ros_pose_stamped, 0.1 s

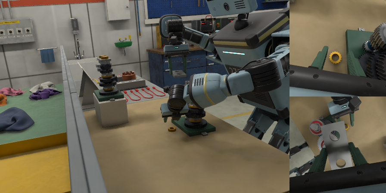R 474 8 264, 8 24 -97, 96 -27 1, 53. L 542 59 59, -12 -70 -71, -99 17 1, 47. Base. Camera 969 1089 475, -28 -92 -26, -95 31 -8
right_pose: {position: {x: 0.4740, y: 0.0078, z: 0.2643}, orientation: {x: -0.790, y: -0.599, z: -0.105, w: 0.075}}
right_gripper: {position: 0.0532}
left_pose: {position: {x: 0.5420, y: 0.0585, z: 0.0593}, orientation: {x: 0.596, y: -0.706, z: 0.245, w: 0.294}}
left_gripper: {position: 0.0473}
base: {forward: 0.0000, left: 0.0000, turn_left: 0.000}

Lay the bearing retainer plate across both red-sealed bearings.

right_pose: {position: {x: 0.4543, y: 0.0381, z: 0.2643}, orientation: {x: -0.744, y: -0.656, z: -0.099, w: 0.083}}
right_gripper: {position: 0.0408}
left_pose: {position: {x: 0.5420, y: 0.0586, z: 0.0595}, orientation: {x: 0.596, y: -0.706, z: 0.245, w: 0.294}}
